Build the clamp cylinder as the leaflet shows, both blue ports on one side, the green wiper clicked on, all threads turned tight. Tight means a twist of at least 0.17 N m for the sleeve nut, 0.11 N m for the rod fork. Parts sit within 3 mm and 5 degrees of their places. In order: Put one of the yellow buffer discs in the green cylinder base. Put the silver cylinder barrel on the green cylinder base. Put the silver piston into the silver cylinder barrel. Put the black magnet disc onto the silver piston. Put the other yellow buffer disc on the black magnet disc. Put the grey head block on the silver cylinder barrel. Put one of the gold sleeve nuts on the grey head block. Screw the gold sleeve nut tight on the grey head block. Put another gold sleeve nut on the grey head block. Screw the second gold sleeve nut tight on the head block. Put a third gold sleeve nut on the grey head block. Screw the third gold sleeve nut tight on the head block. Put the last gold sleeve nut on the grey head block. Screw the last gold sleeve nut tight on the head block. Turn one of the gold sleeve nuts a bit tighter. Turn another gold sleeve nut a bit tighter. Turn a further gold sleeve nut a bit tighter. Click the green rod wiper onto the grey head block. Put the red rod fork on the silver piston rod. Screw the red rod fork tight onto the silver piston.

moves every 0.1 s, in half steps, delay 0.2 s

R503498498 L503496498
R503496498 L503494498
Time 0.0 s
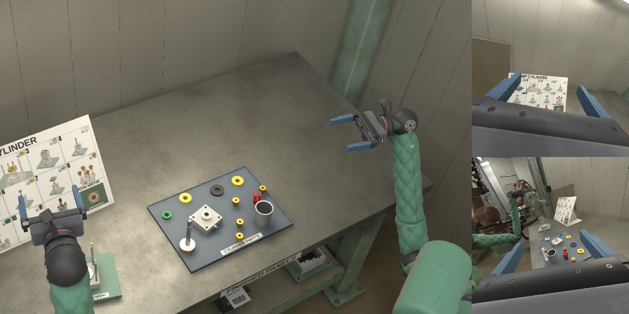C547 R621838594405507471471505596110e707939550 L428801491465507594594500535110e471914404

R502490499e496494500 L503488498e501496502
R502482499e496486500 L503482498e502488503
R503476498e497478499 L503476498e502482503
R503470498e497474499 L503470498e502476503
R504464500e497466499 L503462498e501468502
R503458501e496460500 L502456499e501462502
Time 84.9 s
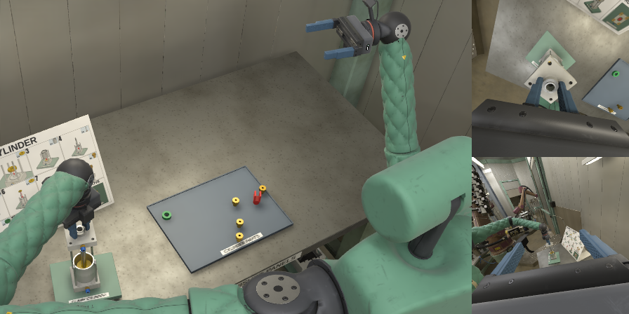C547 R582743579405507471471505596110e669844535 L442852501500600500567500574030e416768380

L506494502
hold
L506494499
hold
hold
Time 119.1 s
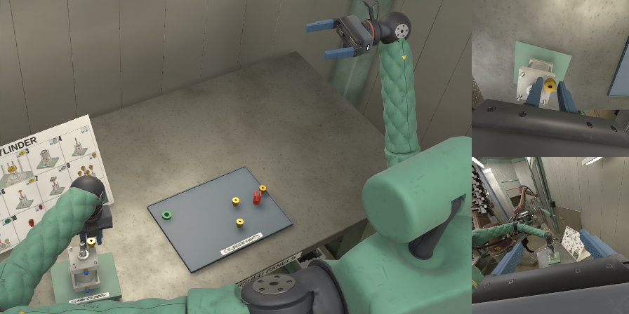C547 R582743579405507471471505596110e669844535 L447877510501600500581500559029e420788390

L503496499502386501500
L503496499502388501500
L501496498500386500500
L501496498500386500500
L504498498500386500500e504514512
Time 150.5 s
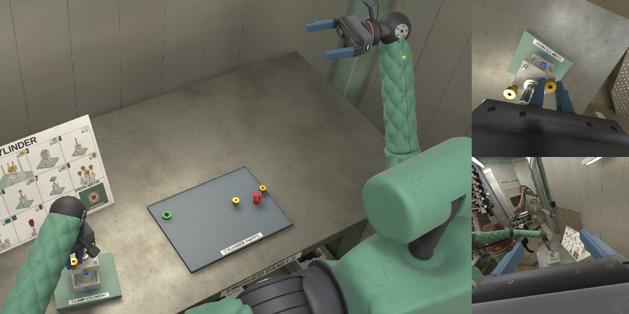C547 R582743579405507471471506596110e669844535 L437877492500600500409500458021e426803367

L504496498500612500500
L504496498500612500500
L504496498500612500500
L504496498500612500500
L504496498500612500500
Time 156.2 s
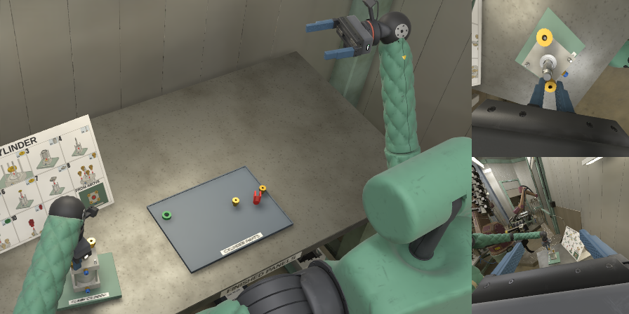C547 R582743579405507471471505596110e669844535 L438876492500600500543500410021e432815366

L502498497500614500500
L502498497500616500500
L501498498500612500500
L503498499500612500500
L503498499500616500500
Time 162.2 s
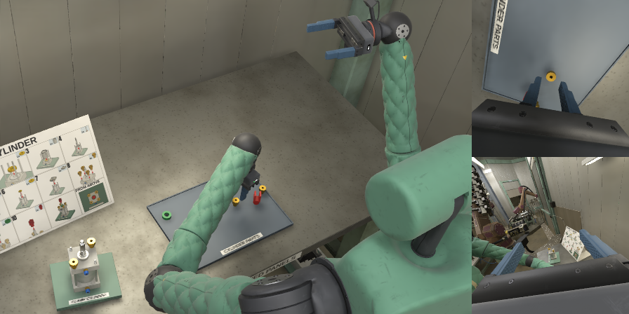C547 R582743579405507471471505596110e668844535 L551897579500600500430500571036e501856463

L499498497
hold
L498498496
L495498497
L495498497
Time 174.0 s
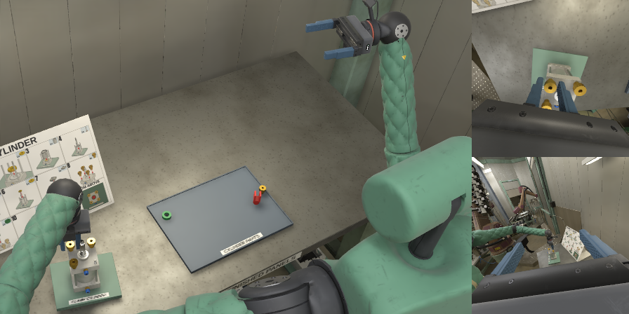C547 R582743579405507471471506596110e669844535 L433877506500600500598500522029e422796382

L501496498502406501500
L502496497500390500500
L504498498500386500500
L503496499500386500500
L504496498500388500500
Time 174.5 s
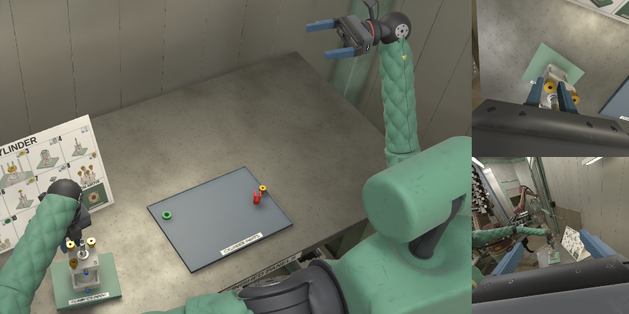C547 R582743579405507471471505596110e669844535 L433876506500600500564500577029e423798381

L501494498500388500500e505518510
L502498497500386500500
L501496498500386500500
L504496498500386500500
L503496499500388500500
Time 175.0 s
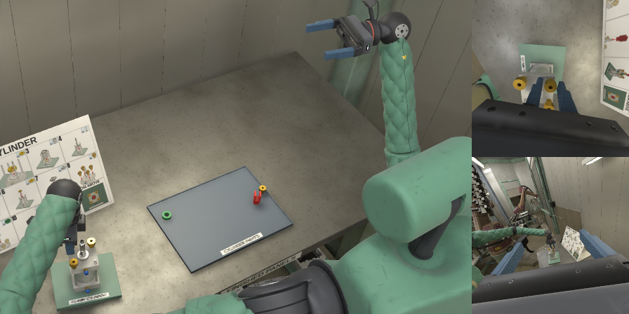C547 R582743579405507471471506596110e669844535 L433877505500600500465500594029e424801380

L503498499500386500500
L501496498500386500500
L502496497500386500500
L503496499500388500500
L503498499500388500500
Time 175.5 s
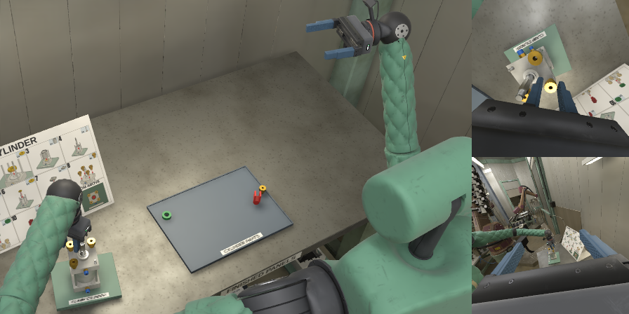C547 R582743579405507471471506596110e669844535 L433876505500600500401500516029e426806379

L503496499500390500500e512528515
L503496499500388500500
L501496498500388500500
L502498497500386500500
L503496499500386500500
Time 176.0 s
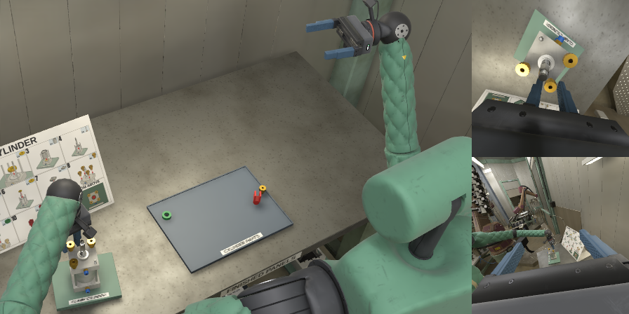C547 R582743579405507471471506596110e669844535 L433876505500600500445500416029e429812379

L504496498500388500500
L503496499500388500500
L501496498500388500500e522540514
L503496499500388500500
L504498498499382502500
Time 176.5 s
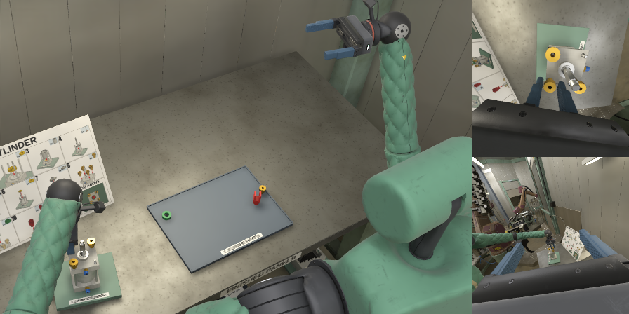C547 R582743579405507471471506596110e669844535 L433876506500600500545500410029e433821378

L504498498500386500471
L501496498500424500500
L503496499500470500500e506514516
L504496498499494502500
hold
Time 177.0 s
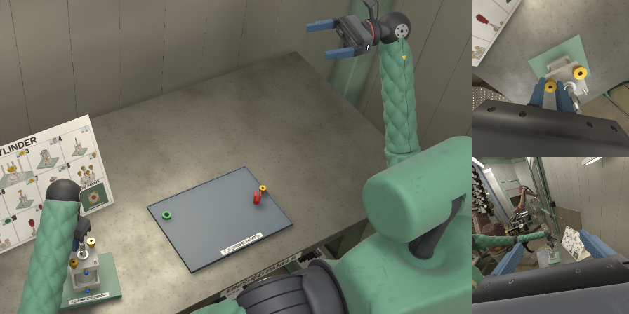C547 R582743579405507471471506596110e669844535 L433876505500600500595500469021e439830379

hold
L504496498500550500500
L504496498500598500500
L504496498500618500500
L504496498500618500500
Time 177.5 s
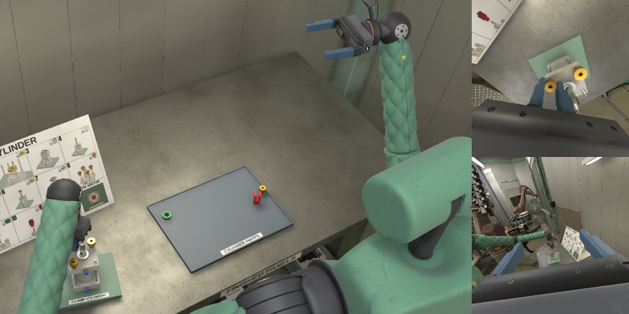C547 R582743579405507471471506596110e669844535 L433876505500600500585500448021e436826378

L504496498500614500500
L504496498500616500500
L504496498500614500500
L504496498500614500500
L504496498500616500500e487474516
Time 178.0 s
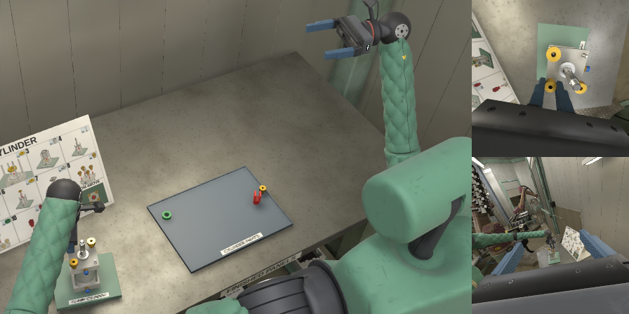C547 R582743579405507471471506596110e669844535 L433876506500600500496500400021e431816379

L504496498500616500500
L502496497500614500500
L504496498500614500500
L503496499500612500500
L503496499500614500500
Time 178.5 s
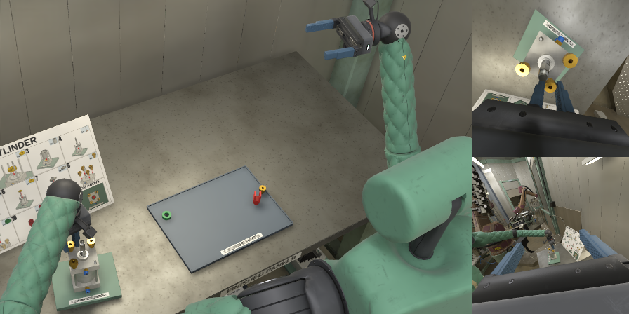C547 R582743579405507471471506596110e669844535 L433876505500600500411500455021e427808379

L504496498500614500500
L504496498500612500500
L504496498500614500500
L504496498500614500500
L504496498500612500500
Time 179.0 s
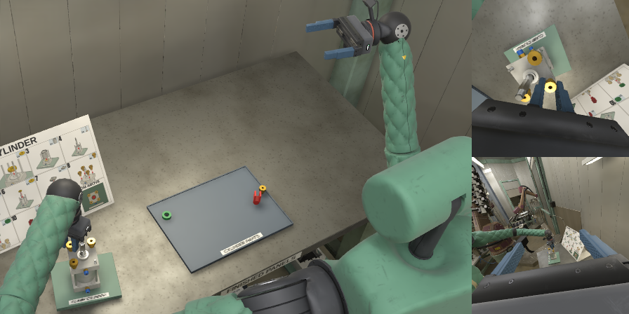C547 R582743579405507471471506596110e669844535 L433876505500600500417500556021e425803380

L504496498500612500500
L504496498500614500500
L504496498500614500500
L504496498500614500500
L504496498500614500500
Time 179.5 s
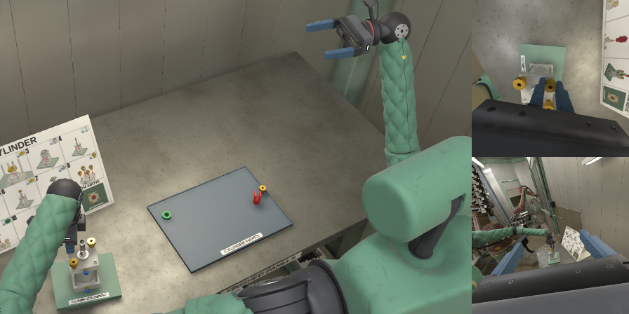C547 R582743579405507471471506596110e669844535 L433876506500600500507500600021e423799381

L504496498500614500500
L504496498500612500500
L504496498500610500510
L504496498500576500508
L504496498500530500500
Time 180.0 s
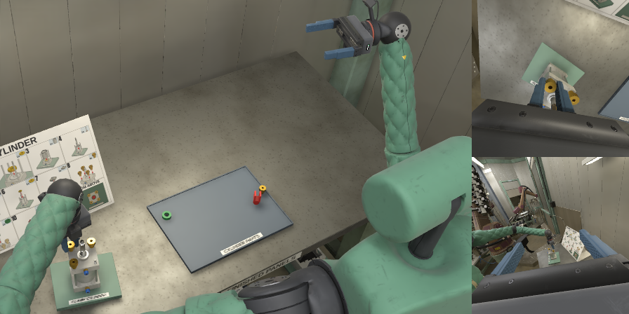C547 R582743579405507471471506596110e669844535 L433876506500600500590500544021e422796381

hold
L501496498500500500500
hold
hold
L503496499500454500500e501508513
L504496498500406500500
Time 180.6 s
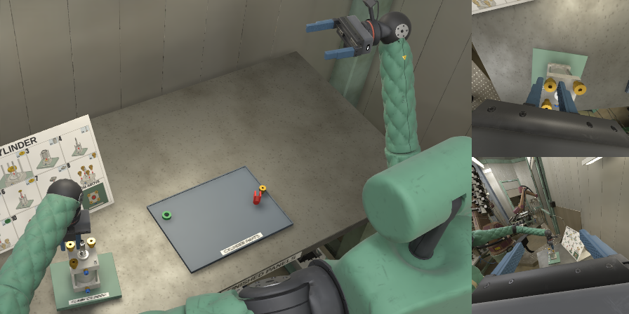C547 R582743579405507471471506596110e669844535 L433876505500600500598500521029e422796381

L502496497500386500500
L501496498500386500500
L501496498500388500500
L503496499500386500500
L504498498500386500500
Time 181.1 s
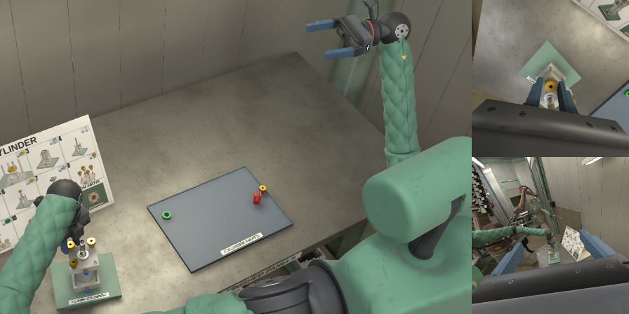C547 R582743579405507471471505596110e669844535 L433876505500600500538500592029e423798381

L503496499500388500500
L503496499500388500500
L501496498499388502500
L501496498499386502500
L503496499500386500500e508522513
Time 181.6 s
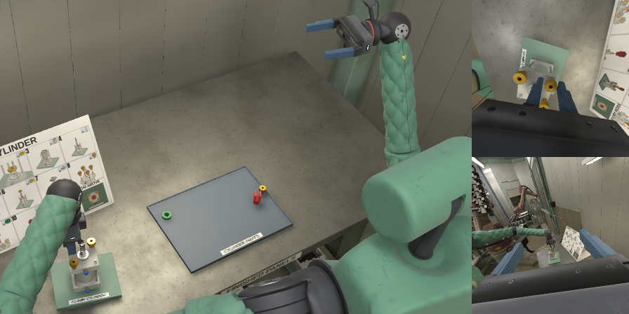C547 R582743579405507471471506596110e669844535 L433876505500600500447500585029e424802380

L504496498500386500500
L502496497500390500500
L503498499500386500500
L503498499500386500500
L503498499500388500500
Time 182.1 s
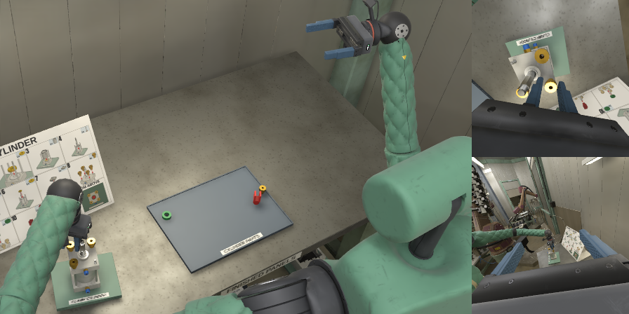C547 R582743579405507471471505596110e669844535 L433876505500600500401500485029e426807379

L501496498500386500500
L501496498500390500500
L504496498500386500500
L503496499500388500500e516534513
L503496499499388502500
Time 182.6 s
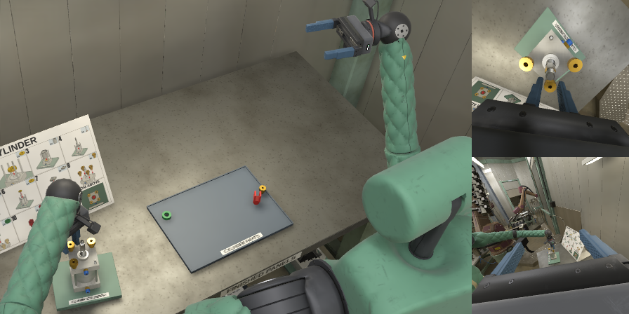C547 R582743579405507471471506596110e669844535 L433876505501600500464500407029e430814379

L503496499499386502500
L504496498500386500500
L501496498500390500500
L503498499500386500500
L501496498501386503471e528548516
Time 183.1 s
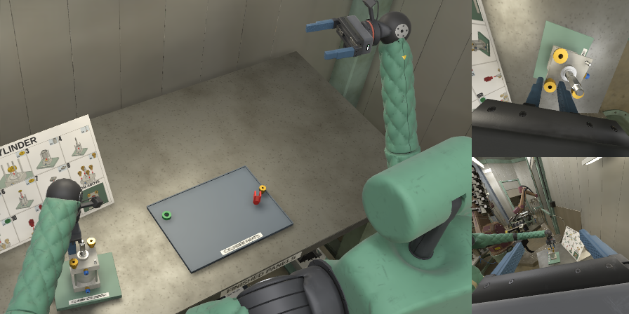C547 R582743579405507471471506596110e669844535 L433876505501600500554500416029e434823378

L502498497499422502500
L503496499
L503498499500494500500
L501496498
hold
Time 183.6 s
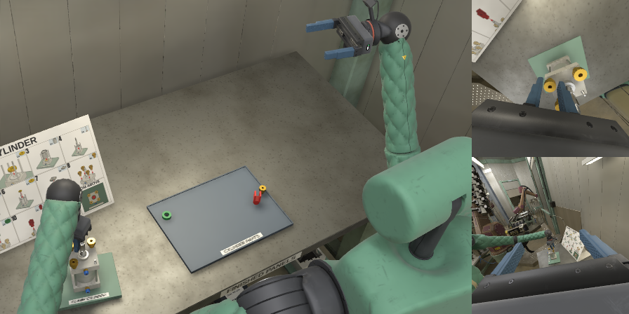C547 R582743579405507471471506596110e669844535 L433876506500600500595500468029e438829379

hold
hold
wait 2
L504496498499550502500
L504496498500598500500
L504496498500614500500
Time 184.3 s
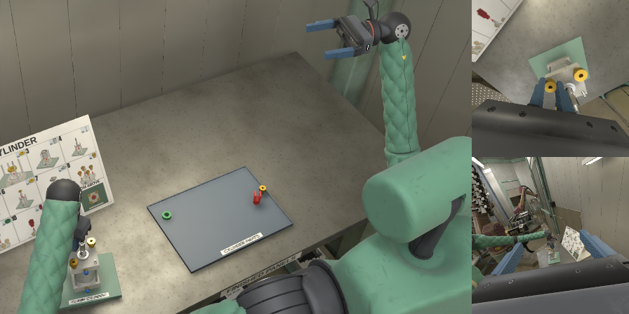C547 R582743579405507471471506596110e669844535 L433877506500600500589500455021e437828379

L504496498500616500500e476460511
L504496498500612500500
L504496498500616500500
L504496498500616500500
L504496498500616500500
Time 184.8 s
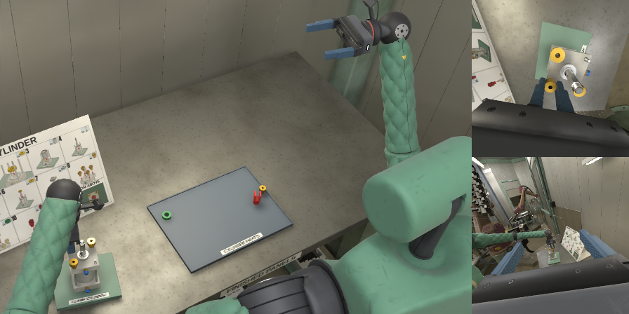C547 R582743579405507471471506596110e669844535 L433877506500600500495500400021e431817379

L504496498500616500500
L504496498500614500500
L504496498500612500500
L504496498500614500500
L504496498500612500500
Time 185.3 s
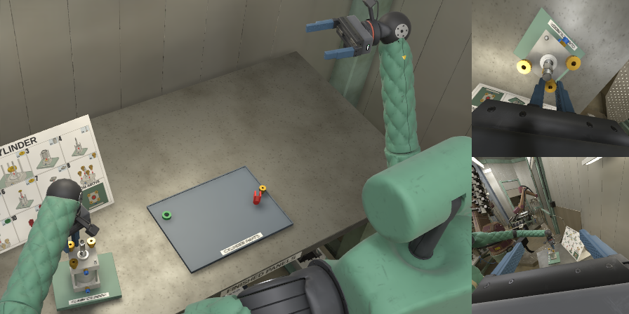C547 R582743579405507471471506596110e669844535 L433877506500600500416500446021e427809379

L504496498500612500500
L504496498500614500500
L504496498500614500500
L504496498500614500500
L504496498500612500500
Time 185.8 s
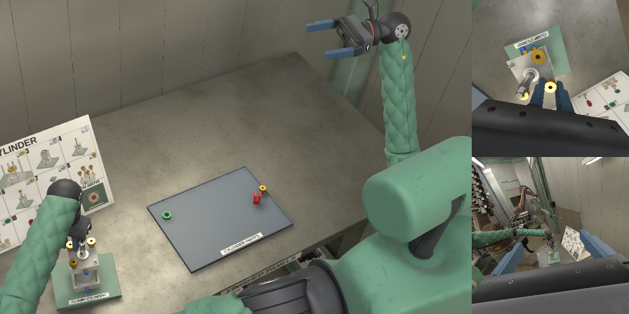C547 R582743579405507471471506596110e669844535 L433877506500600500411500546021e425804380

L504496498500612500500
L504496498500612500500
L504496498500612500500
L504496498500614500500
L504496498500610500500
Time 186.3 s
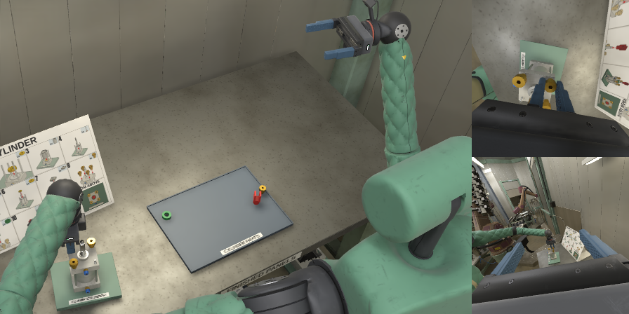C547 R582743579405507471471506596110e669844535 L433877506500600500497500600021e424800381

L504496498500612500500
L504496498500614500500
L504496498500612500500
L504496498500608500510e496492517
L504496498500574500508
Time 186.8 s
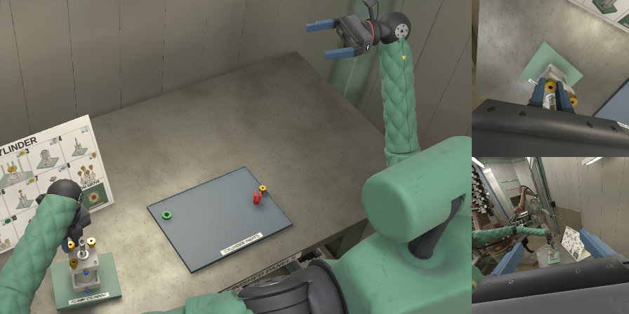C547 R582743579405507471471506596110e669844535 L433877506500600500585500553021e422797381

L504496498500530500500
L501494498500506500500
hold
L503496499
hold
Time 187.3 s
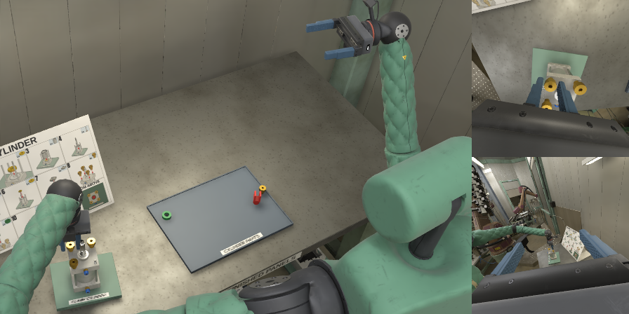C547 R582743579405507471471505596110e669844535 L433877505500600500598500522029e422795381

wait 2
L503496499500454500500
L501496498500406500500
L501496498500386500500
L501496498500386500500
L504498498499386502500
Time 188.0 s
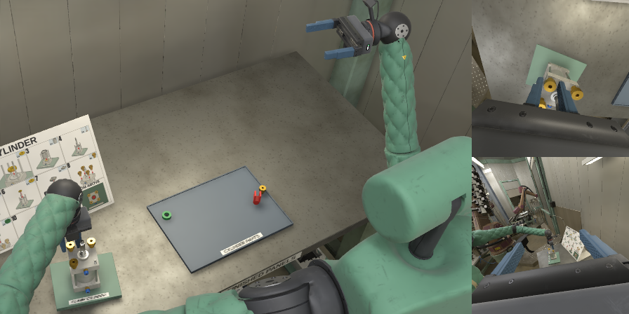C547 R582743579405507471471506596110e669844535 L433877505500600500579500561029e422796381

L503496499499388502500
L503498499500388500500
L501496498500386500500
L502496497500386500500
L503496499500388500500
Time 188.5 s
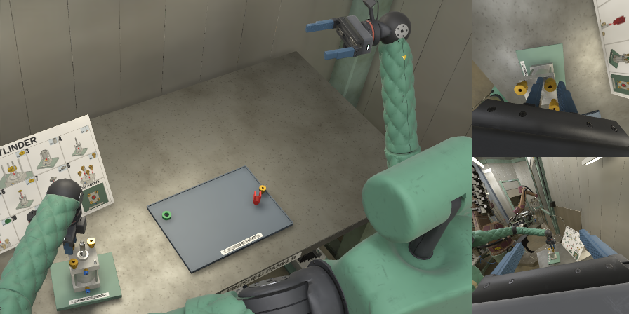C547 R582743579405507471471506596110e669844535 L433877506500600500486500599029e424801380

L503496499500388500500e507522512
L503496499500388500500
L501496498499386502500
L502498497500388500500
L504496498500386500500
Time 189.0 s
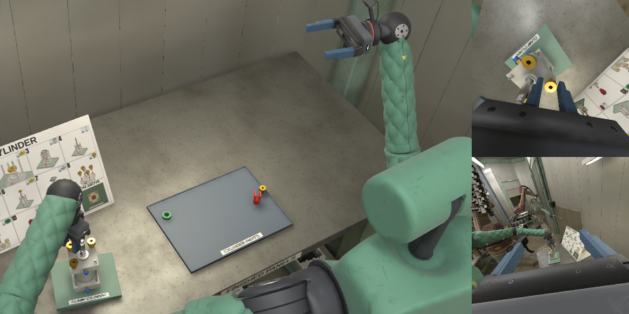C547 R582743579405507471471506596110e669844535 L433877506500600500404500528029e425805380

L503496499500390500500
L503498499500388500500
L501496498500386500500
L501496498500388500500
L503496499500388500500e514530512
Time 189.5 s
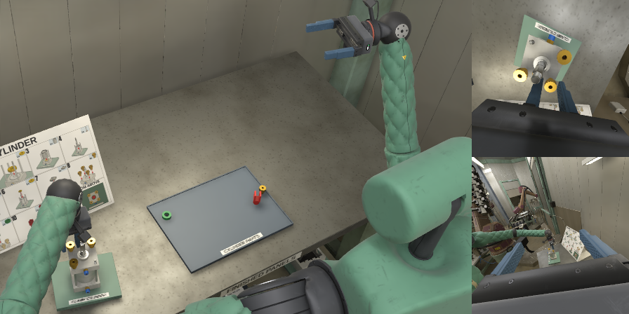C547 R582743579405507471471505596110e669844535 L433877505500600500422500437029e428811379

L504498498500388500500
L501496498499388502500
L504498498500390500500
L503496499500388500500
L501496498500388500500
